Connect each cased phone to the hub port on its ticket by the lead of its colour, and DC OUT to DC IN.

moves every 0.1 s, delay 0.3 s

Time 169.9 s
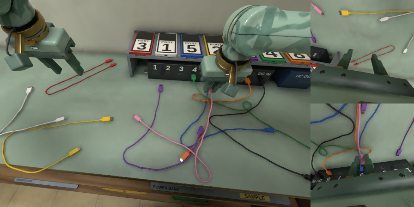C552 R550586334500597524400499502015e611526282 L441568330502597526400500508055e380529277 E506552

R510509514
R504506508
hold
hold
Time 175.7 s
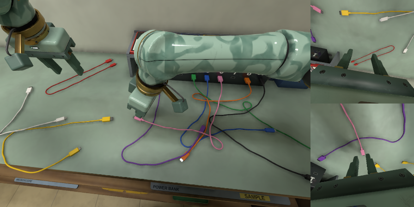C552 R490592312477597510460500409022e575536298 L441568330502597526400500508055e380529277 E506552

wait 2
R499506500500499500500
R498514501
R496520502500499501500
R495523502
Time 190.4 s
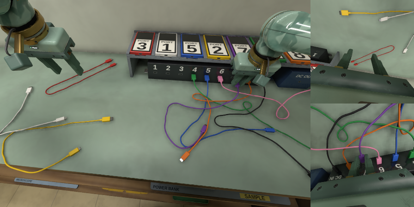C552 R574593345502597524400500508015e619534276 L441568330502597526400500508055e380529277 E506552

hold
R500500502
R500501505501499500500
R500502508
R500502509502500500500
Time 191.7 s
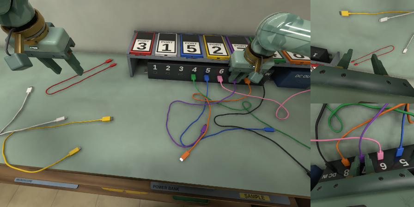C552 R575595353502596527400500507015e616536279 L441568331502597526400500508055e380529278 E506552

R501499505499500500500
R500499502499500500500e498495502
R500499502
hold
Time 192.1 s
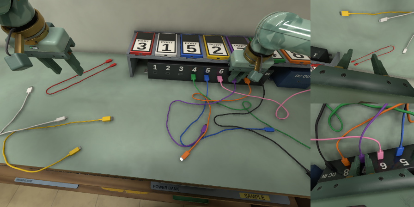C552 R575595353502597525400500507015e615536280 L441568330502597526400500508055e380529278 E506552

hold
R500499500
R499499499
hold
R499499499
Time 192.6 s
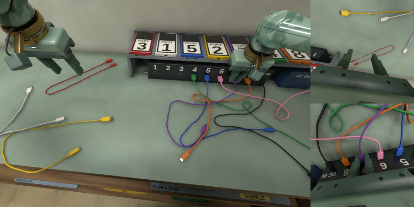C552 R575594352502597524400500507015e615534279 L441568330502597526400500508055e380529277 E506552

R499499499500500500500
hold
R499499499500500500511
hold
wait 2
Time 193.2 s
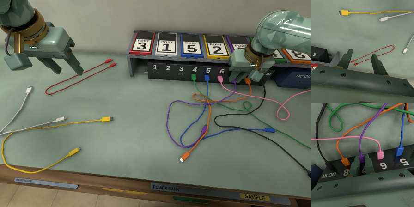C552 R575594352502597525400500508015e615534279 L441568330502597526400500508055e380529277 E506552

R501499498500500500496
R499495496
R496489492500498500500
R490481484500493500500
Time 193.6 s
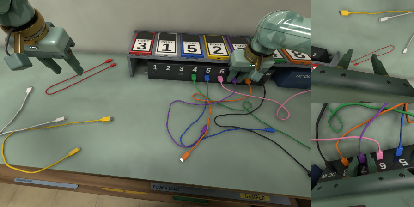C552 R575594352502597525400500508022e615534279 L441568330502597526400500508055e380529277 E506552

R484477477500486500500
R480479472500478500500
R478483471499471500500
R479488472499467500500
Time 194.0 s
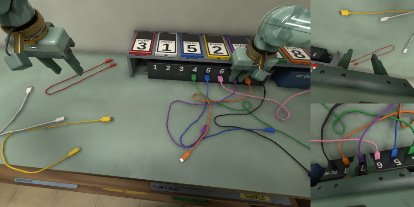C552 R572588347500597525400500500022e618531276 L441568330502597526400500508055e380529277 E506552

R479492474500466500500
R479495475500465500500
R480496475499465500500
R481496476499466500500
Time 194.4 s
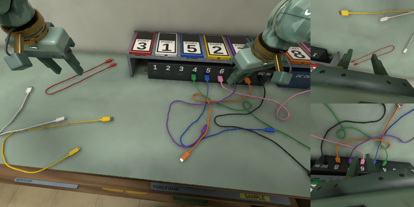C552 R563582334490597523410500457022e622531272 L441568330502597526400500508055e380529277 E506552

R481497476500466501500
R481499475500466501500
R482499476500466500500
R482500476499465500500
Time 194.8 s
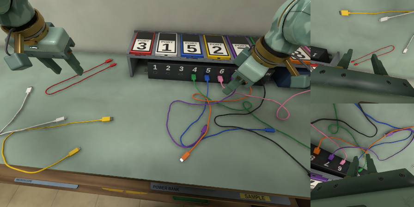C552 R554580324480597514444500417022e623533272 L441568330502597526400500508055e380529277 E506552

R481501475499465500500
R481501474500466500500
R481502473500466500500
R479504472500466500500
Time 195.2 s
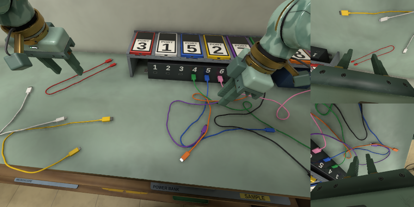C552 R546580313475597501494500400022e621535274 L441568330502597526400500508055e380529277 E506552

R478507470499467500500
R476511468499472500500
R475514468500478500500
R479516472500486500500
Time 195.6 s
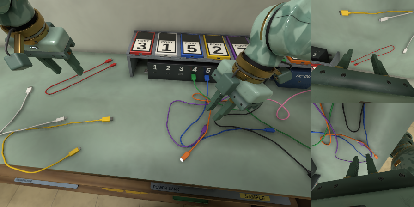C552 R537582300477597489546500411022e615538280 L441568330502597526400500508055e380529277 E506552

R483517479500493500500
R489513487
R495507494
R499503498
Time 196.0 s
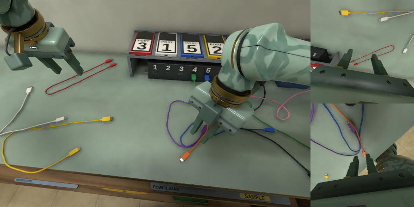C552 R528588288482597482569500428022e608543285 L441568330502597526400500508055e380529277 E506552

hold
hold
hold
R499506498500501501500
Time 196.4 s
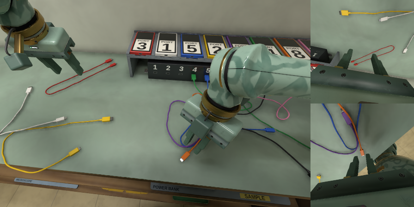C552 R526591285482597482570500429022e607544285 L441568330502597526400500508055e380529277 E506552

R497514497
R496521496500501500500
R495524496500501500500
R496518496
R498510497
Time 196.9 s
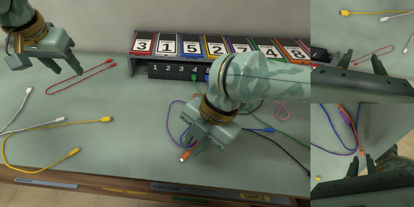C552 R525596284481597482569500428022e607549285 L441568330502597526400500508055e380529277 E506552

R499505498
R499504498499500500478
hold
hold
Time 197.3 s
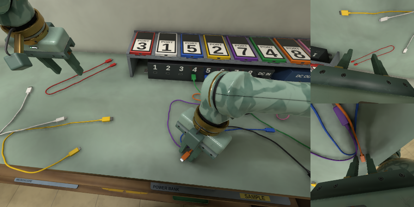C552 R523602284481597483569501427022e606552285 L441568330502597526400500508055e380529277 E506552

hold
hold
hold
R504499500
